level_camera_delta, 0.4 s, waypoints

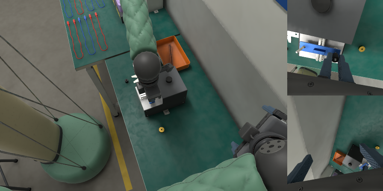R 223 507 160, 18 80 57, -58 56 -60, 110. L -38 709 366, 0 100 0, 32 0 -95, 15. Base. Camera 836, -8 88 46, 100 10 0

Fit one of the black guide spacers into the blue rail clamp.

R500500500 L500512500500500499485 B501501500
